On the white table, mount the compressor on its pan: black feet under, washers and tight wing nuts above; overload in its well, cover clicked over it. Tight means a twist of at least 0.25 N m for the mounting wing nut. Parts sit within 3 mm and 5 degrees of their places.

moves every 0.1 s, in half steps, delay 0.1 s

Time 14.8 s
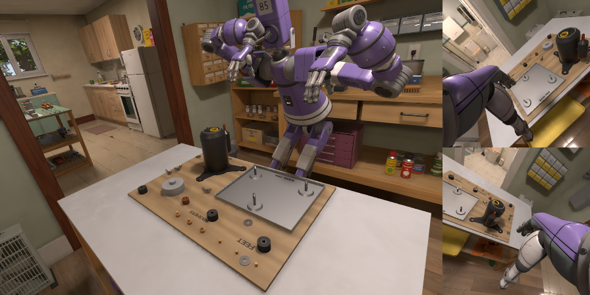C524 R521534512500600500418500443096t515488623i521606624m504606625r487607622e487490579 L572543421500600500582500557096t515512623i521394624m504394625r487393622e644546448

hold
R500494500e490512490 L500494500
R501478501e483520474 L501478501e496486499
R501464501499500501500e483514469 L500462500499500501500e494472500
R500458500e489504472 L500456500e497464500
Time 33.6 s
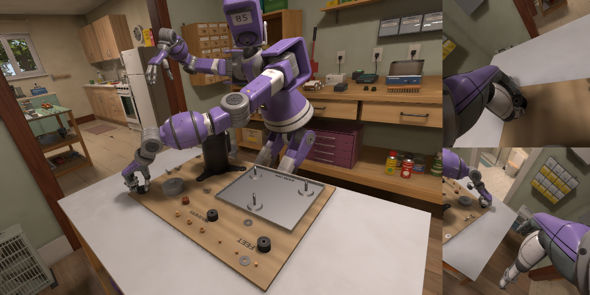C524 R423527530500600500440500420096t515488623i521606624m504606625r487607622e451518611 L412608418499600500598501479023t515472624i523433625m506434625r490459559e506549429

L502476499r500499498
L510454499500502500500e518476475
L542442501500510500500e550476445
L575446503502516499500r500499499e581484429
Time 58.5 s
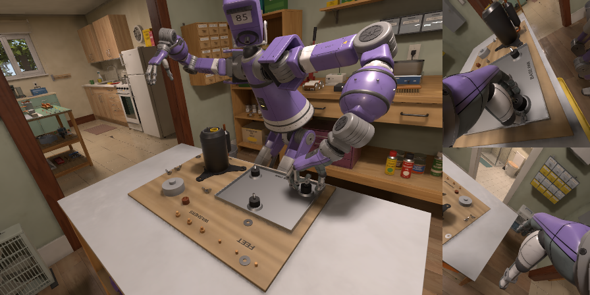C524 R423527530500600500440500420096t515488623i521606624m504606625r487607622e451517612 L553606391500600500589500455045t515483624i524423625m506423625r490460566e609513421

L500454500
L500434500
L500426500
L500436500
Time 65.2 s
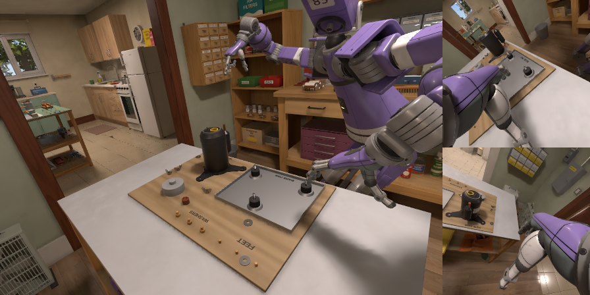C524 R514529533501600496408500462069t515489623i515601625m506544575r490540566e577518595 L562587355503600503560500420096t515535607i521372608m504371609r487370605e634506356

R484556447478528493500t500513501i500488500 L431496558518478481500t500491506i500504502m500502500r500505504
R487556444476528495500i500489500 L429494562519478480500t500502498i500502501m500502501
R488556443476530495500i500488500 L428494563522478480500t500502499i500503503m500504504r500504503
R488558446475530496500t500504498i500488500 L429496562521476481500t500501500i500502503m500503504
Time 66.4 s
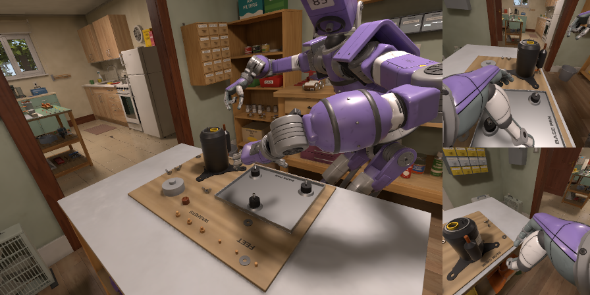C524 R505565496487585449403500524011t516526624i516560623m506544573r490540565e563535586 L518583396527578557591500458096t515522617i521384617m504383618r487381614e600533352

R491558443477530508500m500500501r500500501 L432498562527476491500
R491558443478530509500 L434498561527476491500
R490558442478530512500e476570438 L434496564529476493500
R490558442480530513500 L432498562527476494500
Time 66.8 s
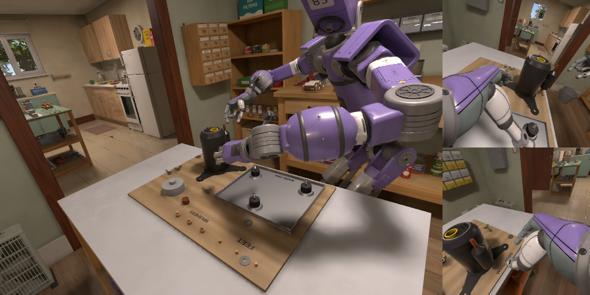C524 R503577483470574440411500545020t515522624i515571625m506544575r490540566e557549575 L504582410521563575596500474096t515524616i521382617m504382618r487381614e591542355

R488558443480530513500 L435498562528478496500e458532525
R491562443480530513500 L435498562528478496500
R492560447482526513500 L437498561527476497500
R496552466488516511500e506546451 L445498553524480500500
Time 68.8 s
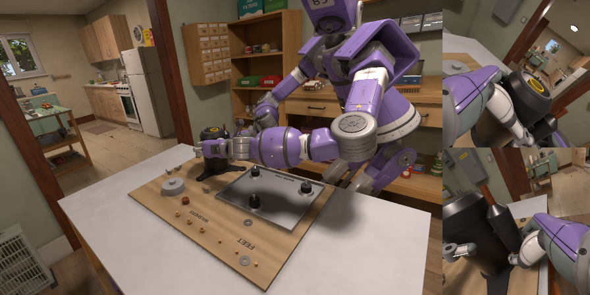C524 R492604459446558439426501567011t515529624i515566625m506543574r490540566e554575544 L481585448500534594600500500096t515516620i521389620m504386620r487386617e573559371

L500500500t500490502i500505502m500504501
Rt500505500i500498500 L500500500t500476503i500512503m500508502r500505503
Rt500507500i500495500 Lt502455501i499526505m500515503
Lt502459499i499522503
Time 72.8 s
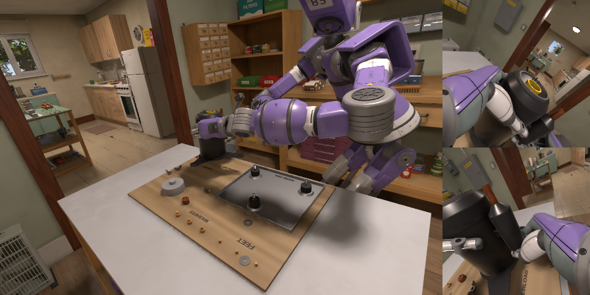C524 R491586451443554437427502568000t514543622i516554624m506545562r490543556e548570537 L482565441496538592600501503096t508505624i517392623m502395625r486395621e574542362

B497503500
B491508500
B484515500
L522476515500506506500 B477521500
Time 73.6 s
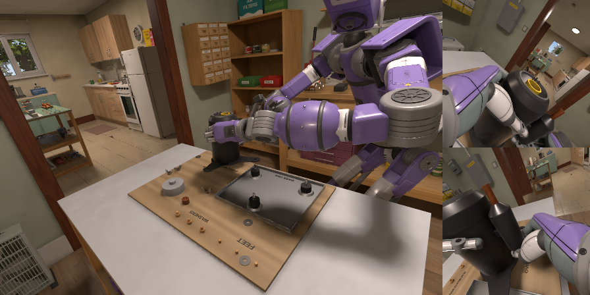C524 R505586438443554437427502568000t514544622i516554624m506545562r490543556e561570526 L496565428496538592600501504096t508505624i517392623m502395625r486395621e587543351

B461536500
B461536499
B464533499
B466532500
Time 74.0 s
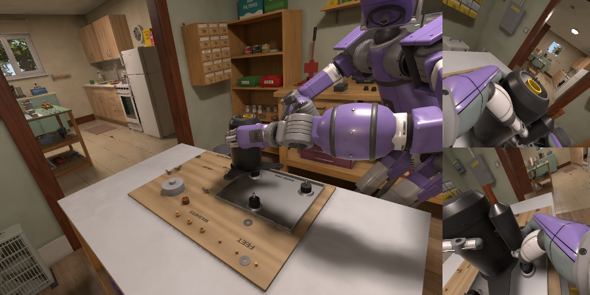C524 R522586423443554437427502568000t514544622i516554624m506545562r490543556e578570510 L513565412496538593600501504096t508505624i517392623m502395625r486395621e604543336

B469529500
B474524500
B479519500
B486513500
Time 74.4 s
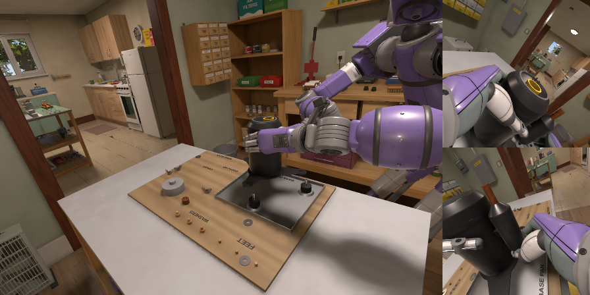C524 R535586411443554437427502568000t514544622i516554624m506545562r490543556e591570498 L526565400496538593600501504096t508505624i517392623m502395625r486395621e617543323

B493507500
hold
hold
hold
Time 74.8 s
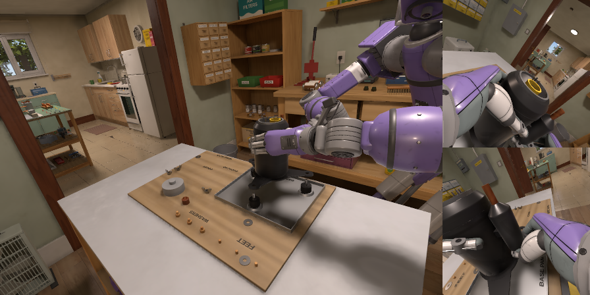C524 R538586408443554437427502568000t514544622i516554624m506545562r490543556e595570494 L529565398496538593600501504096t508505624i517392623m502395625r486395621e621543319

hold
hold
hold
hold
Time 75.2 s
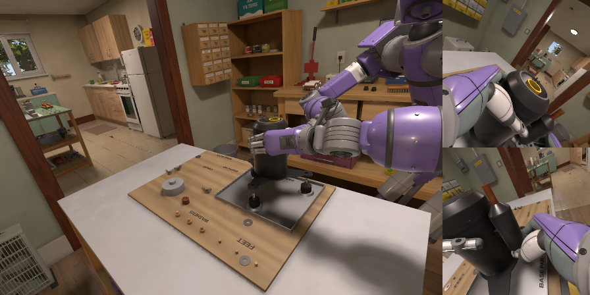C524 R537586409443554437427502568000t514544622i516554624m506545562r490543556e595570494 L529565398496538593600501504096t508505624i517392623m502395625r486395621e621543320

hold
R506480497503500500500 L514488512501506501500
R506468495506502500500 L516482520504510502500
R503464494507502499500 L516478523506514500500
R498456491504500499500 L513470523506514503500
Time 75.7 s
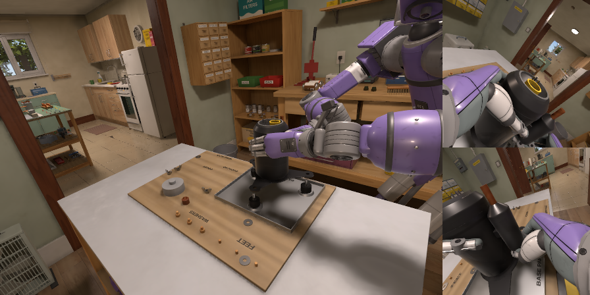C524 R539588409443556440428501570000t514544622i516554624m506545562r490543556e596570494 L529568398498536593600499503096t507505624i517392623m502395625r486395621e621544320

R499476493504498499500 L515488522
R498486491 L515496522
R496480490 L516490520
hold
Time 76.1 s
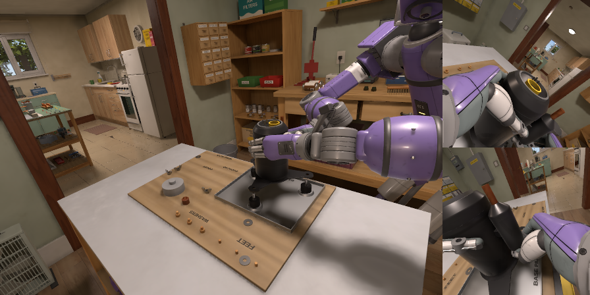C524 R539588410443559443430500571000t514544622i516555624m506545562r490543556e595571492 L529568399501533594600498500096t508505624i517392623m502395625r486395621e620547321

hold
hold
R493470490 L513478523
R490474493499496501500 L510482523
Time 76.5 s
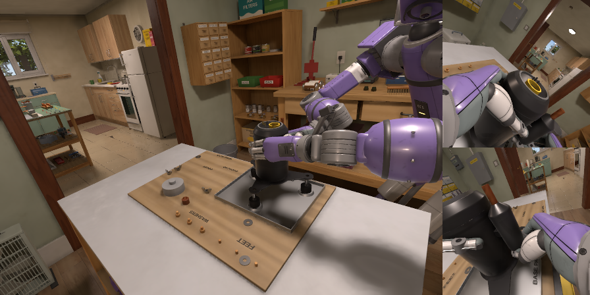C524 R539589410443559443430500571000t514544622i516554624m506545562r490543556e596571492 L529569399501533594600498500096t508505624i517392623m502395625r486395621e621548321

R492478491e489484497 L510486523498508504500
R495478491 L513488523
R496478490 L516486520
R496480490500496503500 L517488522
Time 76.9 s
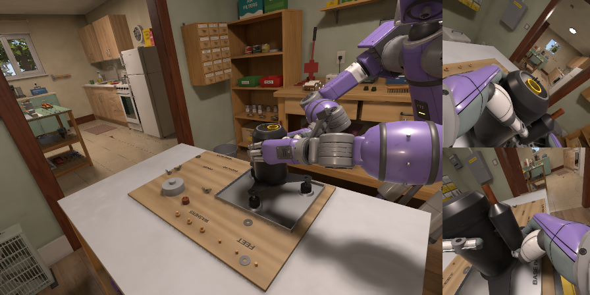C524 R538591410443558442430501571000t514544622i516555624m506545562r490543556e596571493 L528571399502534594600497499096t508505624i517392623m502395625r486395621e620549322

R496480490 L516488520
R496478490 L516488520
hold
R496468490
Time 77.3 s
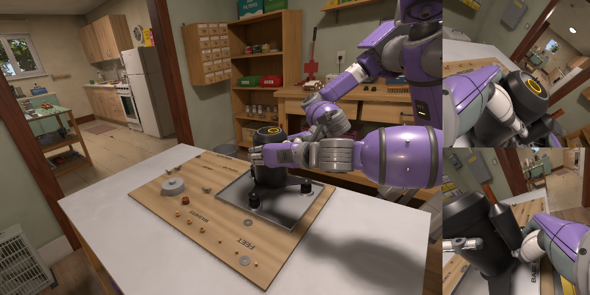C524 R538594410443558443430501571000t514544622i516555624m506545562r490543556e597572493 L528574399501534594600497499096t508505624i517392623m502395625r486395621e620550323

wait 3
R493468490 L515476519
R495472488 L515482519
R495478488 L515488519
R496482490 L516490520
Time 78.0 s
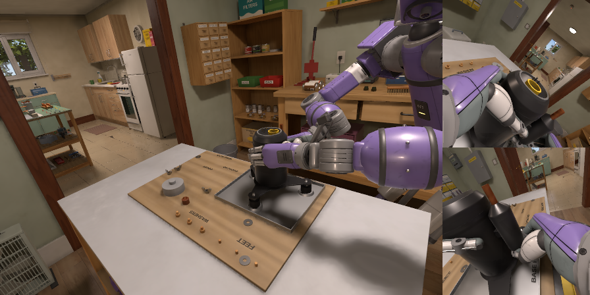C524 R538594410443558443430501571000t514544622i516555624m506545562r490543556e597572493 L528574399501533594600497500096t508505624i517392623m502395625r486395621e620551323

R495480491 L515488522
R496480493 L515486519500506506500
R497480494 L514486515
R500486494 L511488512500504503500
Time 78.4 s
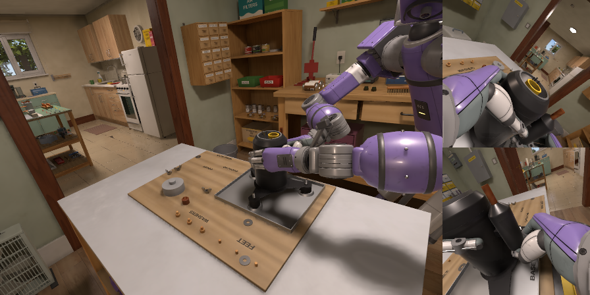C524 R538597410442558442430501571000t514544622i516555624m506545562r490543556e598574493 L528577399501533594600497500096t508505624i517392623m502395625r486395621e620553324

R503494497501498499500e493492498 L510492507499502501500
R504500499 L507496505499502501500
R504504499 L506498503499502501500
R504504502 L506498503
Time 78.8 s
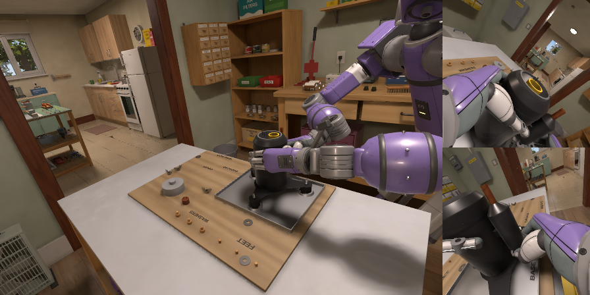C524 R538597410442557442430500571000t515545622i517555624m506545562r490543556e598573493 L528577399500533594600497500096t510505624i520392623m503396625r488395621e620553324

R503504500502500496500
hold
Lt504446497r500508502
R500500500500500500500 L500500500500500500500
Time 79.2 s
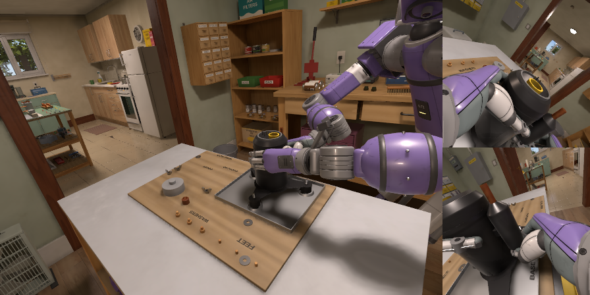C524 R539597410441557442430500572000t516545622i517555624m506545562r490543556e598574493 L528578399500533594600498500096t511505624i520392623m504396625r488396621e620553324

hold
L503498500
Rt505537475i509459471
R500500500500500500500 L500500500
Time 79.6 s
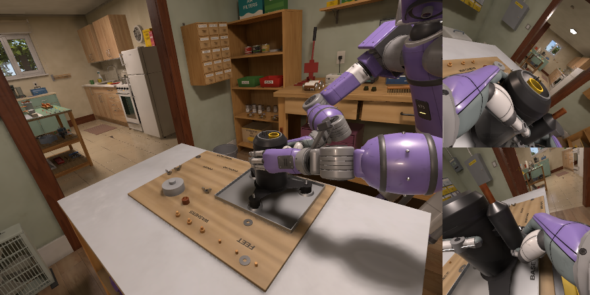C524 R539597410440556442430500572000t516545622i517555624m506545562r490543556e598574492 L528578399500533594600498501096t512506624i521392623m504396625r488396622e620554324

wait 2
Rt505536475i509460471 Lt502446497i499535505r500507501
Rt504534477i508462474 Lt502449498i499531506m500516501
Rt502517491i504481491 Lt500475503i499515505m500507501r500503501
Rt500498500i500502501 Lt501500500i501500500m500499500r500500501
Rt500497500i500504501 Lt500501500i500502500r500499500
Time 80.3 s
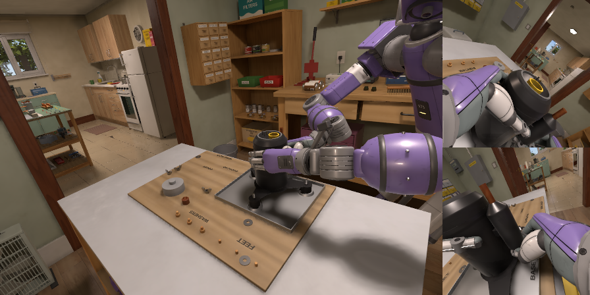C524 R538597410440555443431499572000t516544621i516554624m506545562r490543556e598574492 L528578399500533594600498501096t512507624i521390622m504396625r489396622e620554324

Rt500497499i500505501 Li500501500m500498500r500498500
Ri500504500 Lt500498501i499498499m500497500r500497499
Rt500497500i500504500 Lt500498501i499500499m500496499r500496498
Rt499486502i499512501m500500502r500499504 Lt501507496i499494494m500492495r500491495
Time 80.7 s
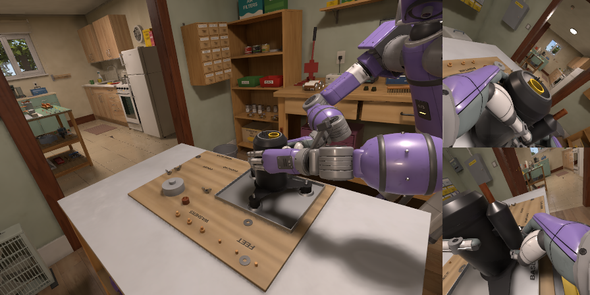C524 R539597410440556442430500572000t516541621i516559625m506545562r490543556e598574493 L528578398500533594600498500096t512513623i521387621m504394625r489394622e620554324

Rt499482503i499514501m500499507r500499505 Lt500514493i500488490m500490494r499490494
Ri499509501m500499506r500499505 Lt500512493i501488489m500492495r499492495
Rt499492501m500500506r500499505 Lt499505497i501497497
Rt500496501m500500506r500499505 Lt502500500i500504503
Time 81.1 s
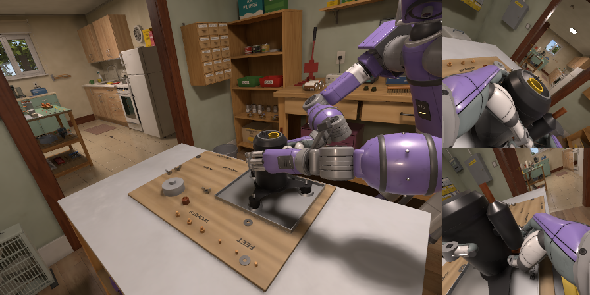C524 R539597410440556442430500572018t515525624i515573626m506544568r490542560e598574492 L528578399501533594600498500096t512524617i521377612m504384620r488384616e620554324

Rr500499504 Li500507506
R505494506502498496500 L502494490t501500500i500505504
R516488515503498494500 L505486473500502500500
R523482522i500499499 L505480458t501499500
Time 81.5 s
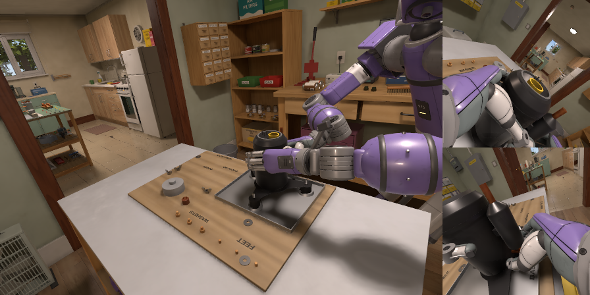C524 R539597411441557442430500571023t515521624i515573626m507544574r490540566e598574493 L528577398500533594600498500096t514524617i521382617m504383619r488382615e620553324

R526478522 L502480449
R525476524 L499480449
R524476524 L499480449
R516478526504492496500e496482534 L500482459490502498500
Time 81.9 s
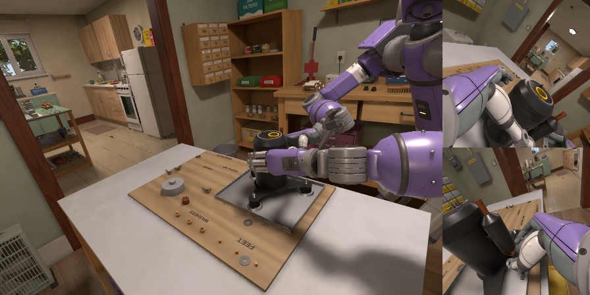C524 R544592415442558443430500571022t515521624i515572625m506544574r490540566e599573498 L529573388501533594600498500096t515523617i521383617m504383619r488382615e624551321

R505480526512480489500e490466545 L500484473476506500500
R496480525516474485500e488456549 L498484486466510501500
R496482525519472485500e488456546 L498486489463512501500
R496482525519472485500e490454545 L498486486462512503500
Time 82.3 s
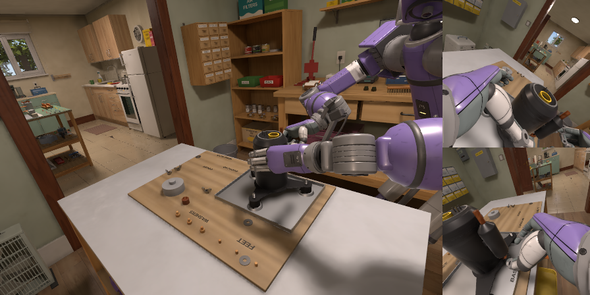C524 R546588421453566441422500563022t515521624i515572625m506544574r490540566e598568507 L529570381505547588600498496096t515523617i521383617m504383619r488382615e623545319

R496482525520472487500e491452544 L499486487463512504500
R495482524520472490500 L498486489464510506500
R495482524520470490500 L499486490462510505500
R495482524520470490500 L500486489462510505500
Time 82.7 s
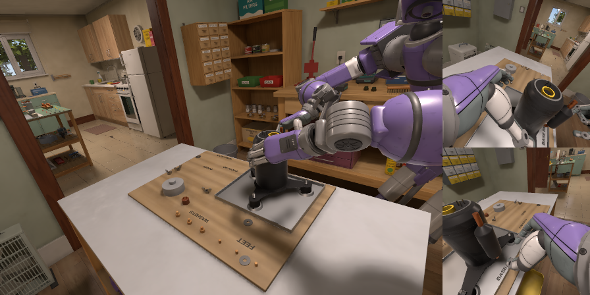C524 R546585426472578444411500545022t515521624i515572625m506544574r490540566e596558515 L529568378510569572599498488096t515523617i521383617m504383619r488382615e620539320

R498482524522472491500 L500486489463512507500
R498482524523472492500 L500488489463512507500e486472505
R496482522524472494500 L499486490464510508500e486472505
R495484524524472494500 L500486492464510508500e488478505
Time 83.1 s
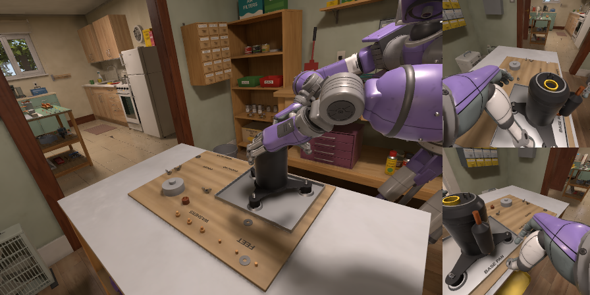C524 R546582432488587453403501526022t515521624i515572625m506544574r490540566e595549521 L529566375511586550598498481096t515523617i521383617m504383619r488382615e617533320

R496484522524470497500 L500488492464512508500e493478504
R498484521523472498500 L502490490464512508500e493480504
R499484523524472500500 L502490490464510511500
R499484523524472500500 L502490490464510511500
